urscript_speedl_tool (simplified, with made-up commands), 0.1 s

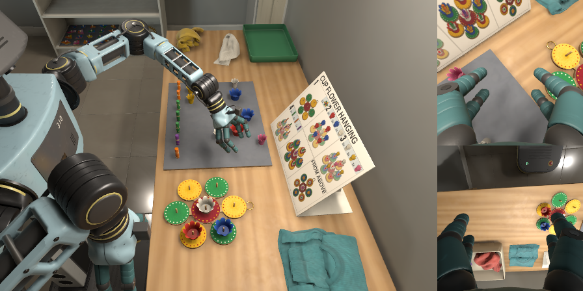R -143 519 181, 0 100 0, -2 0 100, 112, tips 19 -66 131, 19 66 131, -19 66 131, -19 -66 131. L 88 768 671, 52 77 -38, -58 -1 -82, 65, tips 19 41 131, 19 -40 131, -19 -41 131, -19 42 131. Base. Camera 881, 2 76 65, 100 -3 0

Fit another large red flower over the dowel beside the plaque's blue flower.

right: speedl(in_tool([0.000, 0.003, -0.001, 0.00, 0.00, 0.00]), a=5)
right: rq_move(0)
right: set_thumb([0.000, 0.000, 0.000])
right: set_index([0.000, 0.000, 0.000])
right: set_middle([0.000, 0.000, 0.000])
right: set_ring([0.000, 0.000, 0.000])
left: speedl(in_tool([-0.086, -0.207, -0.039, 0.24, 0.00, -0.30]), a=5)
left: rq_move(105)
left: set_thumb([0.000, 0.000, 0.000])
left: set_index([0.000, 0.000, 0.000])
left: set_middle([0.000, 0.000, 0.000])
left: set_ring([0.000, 0.000, 0.000])
set_base([0.000, 0.000, 0.00])
